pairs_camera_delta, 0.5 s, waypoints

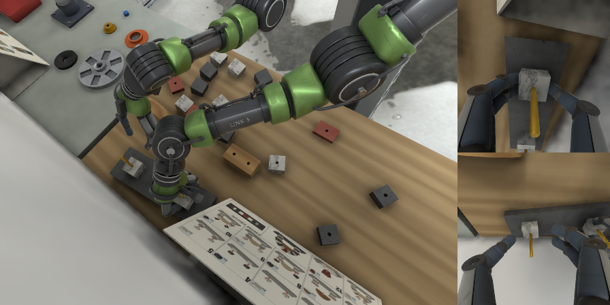R -239 -43 733, -9 71 69, 85 41 -32, 58, tips 0 -38 146, 12 37 146, -12 37 146. L -119 119 719, 12 40 91, -51 81 -29, 38, tips 0 28 145, 12 -28 146, -12 -28 146. Base. Camera 739, -13 -41 -91

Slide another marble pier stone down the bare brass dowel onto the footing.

R: position x=+0 y=+0 z=+0 grip=+1 thumb thumb_x=+0 thumb_y=+0 thumb_z=+0 index index_x=+0 index_y=+0 index_z=+0 middle middle_x=+0 middle_y=+0 middle_z=+0 | L: position x=+1 y=+3 z=+6 rotation rx=-0.1 ry=-0.1 rz=+0.1 grip=+2 thumb thumb_x=+0 thumb_y=+2 thumb_z=+0 index index_x=+0 index_y=-2 index_z=+0 middle middle_x=+0 middle_y=-2 middle_z=+0 | base forward=+0 left=+0 turn_left=+0.0
